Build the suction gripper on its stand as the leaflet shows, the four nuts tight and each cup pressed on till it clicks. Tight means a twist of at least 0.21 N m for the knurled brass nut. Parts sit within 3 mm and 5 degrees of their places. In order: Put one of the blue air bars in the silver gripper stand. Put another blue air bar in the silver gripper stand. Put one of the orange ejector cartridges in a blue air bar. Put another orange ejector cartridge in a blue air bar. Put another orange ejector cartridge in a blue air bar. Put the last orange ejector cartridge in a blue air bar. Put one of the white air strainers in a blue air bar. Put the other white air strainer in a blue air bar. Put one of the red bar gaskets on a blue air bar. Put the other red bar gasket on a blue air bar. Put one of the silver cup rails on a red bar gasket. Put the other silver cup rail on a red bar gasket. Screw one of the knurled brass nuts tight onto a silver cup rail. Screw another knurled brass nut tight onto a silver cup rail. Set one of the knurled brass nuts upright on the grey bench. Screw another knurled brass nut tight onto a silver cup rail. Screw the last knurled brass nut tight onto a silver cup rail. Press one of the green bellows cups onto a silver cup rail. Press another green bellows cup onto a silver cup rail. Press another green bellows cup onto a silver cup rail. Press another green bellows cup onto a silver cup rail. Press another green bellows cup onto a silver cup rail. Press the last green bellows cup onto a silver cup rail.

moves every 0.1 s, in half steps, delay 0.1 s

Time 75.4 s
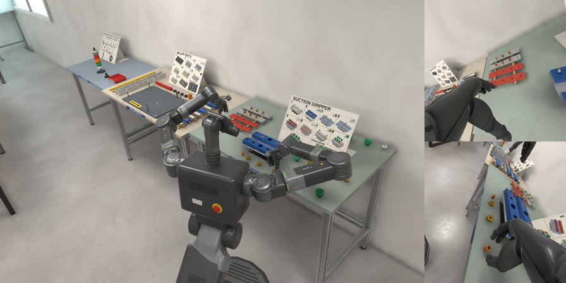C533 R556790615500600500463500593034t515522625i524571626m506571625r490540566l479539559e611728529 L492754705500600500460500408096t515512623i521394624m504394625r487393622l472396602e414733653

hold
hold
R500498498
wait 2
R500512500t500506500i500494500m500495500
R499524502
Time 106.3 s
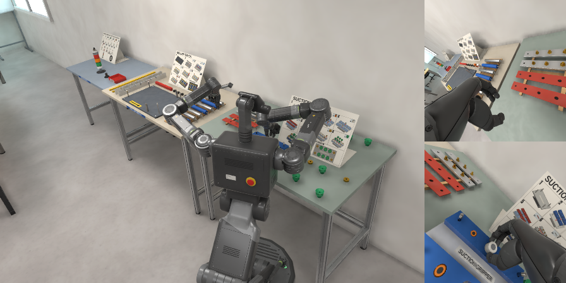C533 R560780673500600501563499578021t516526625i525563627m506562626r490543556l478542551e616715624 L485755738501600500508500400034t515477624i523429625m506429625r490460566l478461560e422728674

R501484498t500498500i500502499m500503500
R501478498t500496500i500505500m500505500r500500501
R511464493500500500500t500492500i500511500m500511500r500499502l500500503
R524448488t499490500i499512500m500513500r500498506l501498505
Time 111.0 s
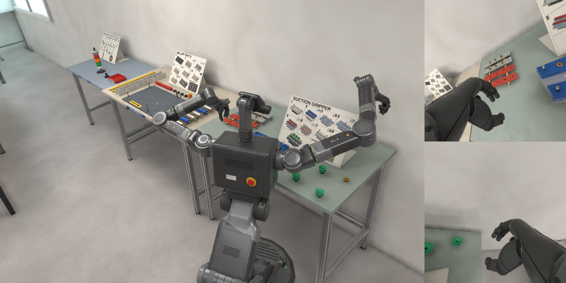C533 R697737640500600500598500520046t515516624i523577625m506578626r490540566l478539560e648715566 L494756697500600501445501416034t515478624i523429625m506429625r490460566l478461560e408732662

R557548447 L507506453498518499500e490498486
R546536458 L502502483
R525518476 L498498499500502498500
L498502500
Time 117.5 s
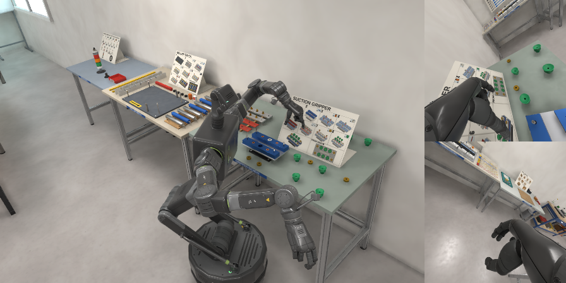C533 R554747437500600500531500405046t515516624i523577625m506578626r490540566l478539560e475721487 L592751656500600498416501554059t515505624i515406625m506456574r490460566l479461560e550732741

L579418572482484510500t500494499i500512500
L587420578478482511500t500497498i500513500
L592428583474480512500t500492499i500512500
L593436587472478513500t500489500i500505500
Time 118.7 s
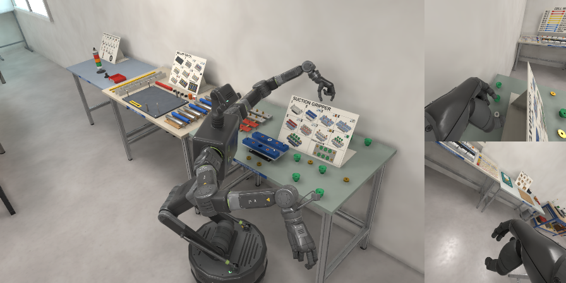C533 R555747437500600500531500405046t515516624i523577625m506578626r490540566l478539560e475720487 L646741695491581442401499514026t515482624i515426625m507457574r490460567l479461560e556732737

L534634479484486500500t500499500i500499500
L534634478492492500500i500498500
L532624478e518522488
L528612481
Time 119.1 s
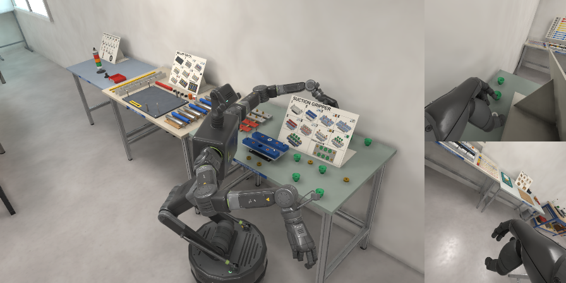C533 R554747437500600500531500405046t515516624i523577625m506578626r490540566l478539560e475720487 L654768691495574433400500507025t515481624i515426625m506457574r490460566l478461560e555741738

L520584489
L512566491
L505542497
L500524498
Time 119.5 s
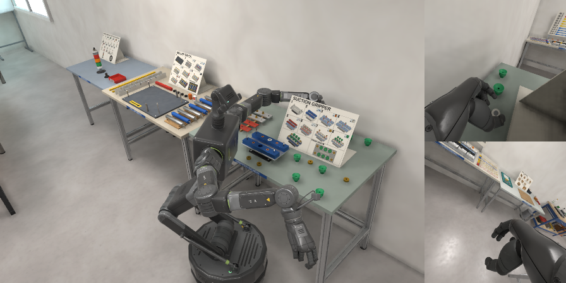C533 R555747437500600500531500405046t515516624i523577625m506578626r490540566l478539560e475721487 L658785688495574433400500507025t515481624i515426625m506457574r490460566l478461560e559745735

L498512500
L498506500
L498502500
L498500500
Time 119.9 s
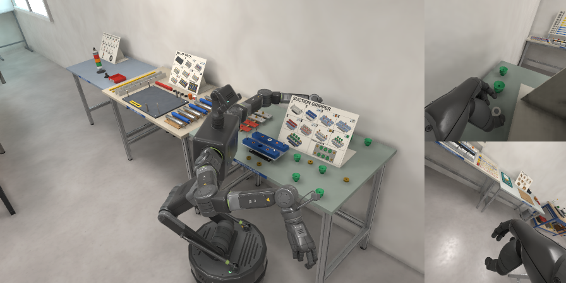C533 R555747437500600500531500405046t515516624i523577625m506578626r490540566l478539560e475721487 L659788688496574433400500506025t515481624i515426625m506457574r490460566l478461560e560746734

hold
hold
L496500501
L496506501
L498518500
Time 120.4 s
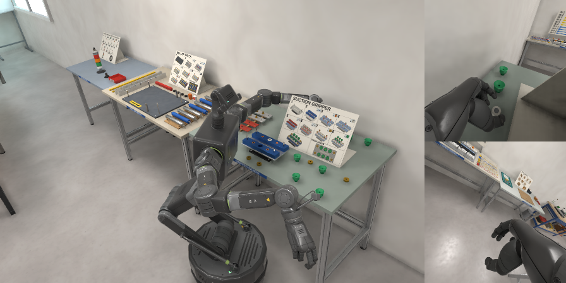C533 R555747437500600500531500405046t515516624i523577625m506578626r490540566l478539560e475721487 L658789688496575433400500506025t515481624i515426625m506457574r490460566l478461560e560747734

L500528500
L498532500
L498530500
L498520500
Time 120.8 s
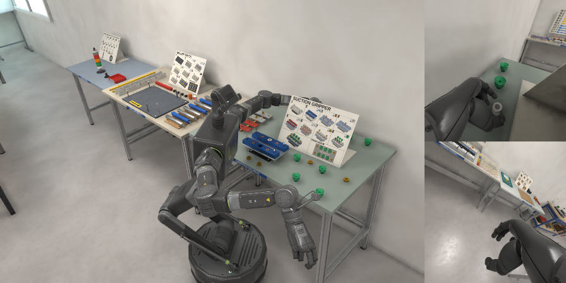C533 R555747437500600500531500405046t515516624i523577625m506578626r490540566l478539560e475721487 L658795688496574433400500506025t515481624i515426625m506457574r490460566l478461560e560748734

L498512500
hold
hold
hold
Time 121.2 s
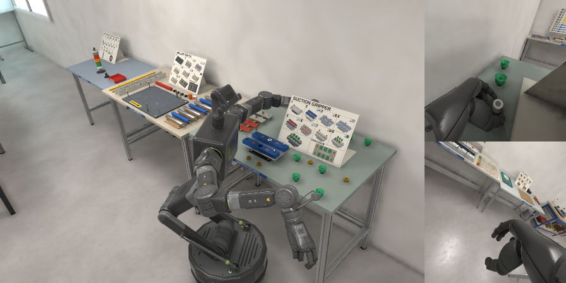C533 R555747437500600500531500405046t515516624i523577625m506578626r490540566l478539560e475721487 L658797688496574433400500506025t515481624i515426625m506457574r490460566l478461560e560750733

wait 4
Lt500495500i500505500
hold
Lt500495500
Lt499496500i499505500
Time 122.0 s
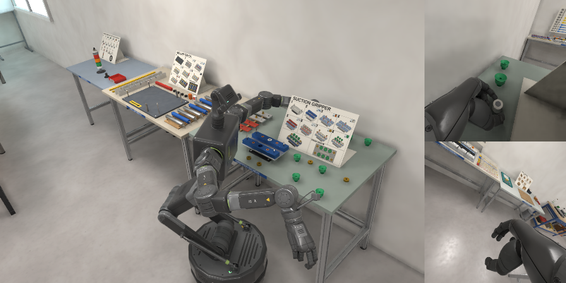C533 R555747437500600500531500405046t515516624i523577625m506578626r490540566l478539560e475721487 L658797688496574433400500506019t516477624i516430625m506457574r490460566l478461560e560750733

Lt499496500i499505500
Lt500496500i500505500
Lt500495500i500506500
Lt500498500i500504500
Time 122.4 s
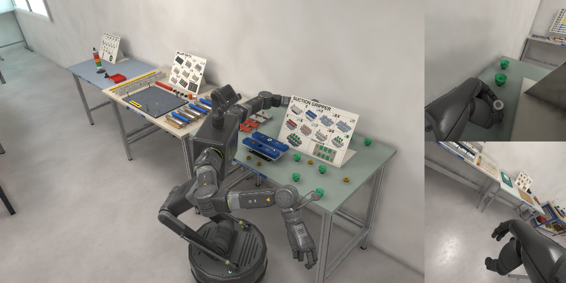C533 R555747437500600500531500405046t515516624i523577625m506578626r490540566l478539560e475721487 L658797688496574433400500506013t515473625i515434626m506457574r490460566l478461560e560750733

Lt500496499i500505499l501500499
Lt501492498i502509497m500500497r500500497l501500497
Lt501491497
Lt501489497i502510497m501500497r500500497
Li501509498m501500497r500500497l501499497
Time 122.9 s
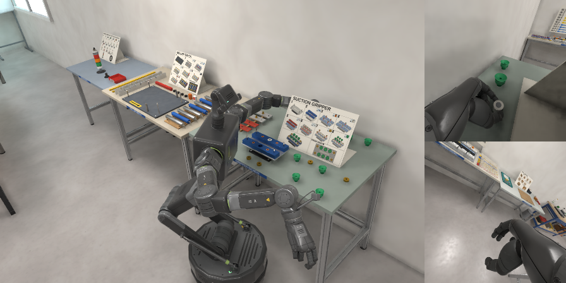C533 R555747437500600500531500405046t515516624i523577625m506578626r490540566l478539560e475721487 L658797688496574433400500506011t515472624i516436625m506457572r490460564l479461558e560750733

Lt501490498m500500497
Lm500500497r500500497
Li501510497m500500497r500500497l500500498
hold
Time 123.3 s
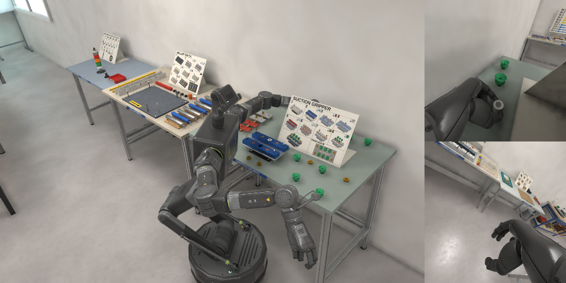C533 R555747437500600500531500405046t515516624i523577625m506578626r490540566l478539560e475721487 L658797688496574433400500506011t515472624i516436626m506457568r490460561l479460555e560750733

Lm500500497r500499497l500500498
hold
L493484506
L485460516m500499498r499499499l500499499
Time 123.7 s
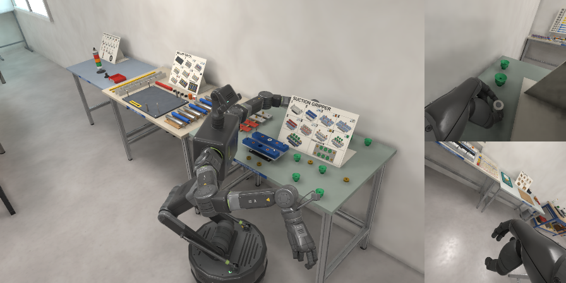C533 R555747437500600500531500405046t515516624i523577625m506578626r490540566l478539560e475721487 L658797688496574433400500506011t515472624i515436625m507456565r490459557l479460553e560750733

L469438534
L453430552
L442428565m500499499r500498499l500499499
L437430571498500500500
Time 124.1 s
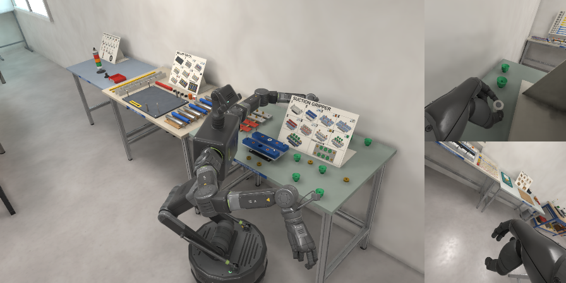C533 R555747437500600500531500405046t515516624i523577625m506578626r490540566l478539560e475721487 L653787694496575433400500506011t515472624i515436625m507456563r490459557l478459552e554746739

L435432571
L437434571
L437434571
L437434571
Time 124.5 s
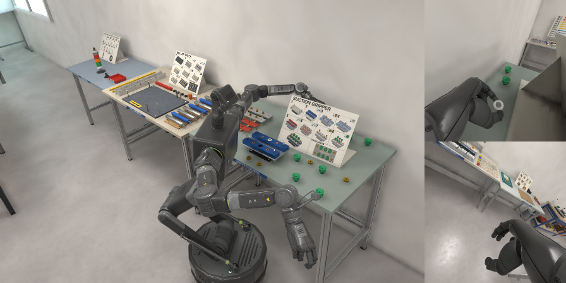C533 R555747437500600500531500405046t515516624i523577625m506578626r490540566l478539560e475721487 L640773709496574433400500506012t515472624i515436625m507455563r490457556l478458551e540741747

L432436570
L432438568
L425452565
L413472558e426500516
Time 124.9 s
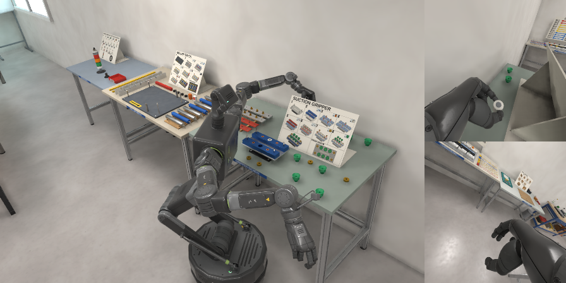C533 R554747437500600500531500405046t515516624i523577625m506578626r490540566l478539560e475721487 L626761723496574433400500506012t515472624i515436625m507455563r490457556l478458551e528739751

L406504539
L410540511
L415566489
L418572476
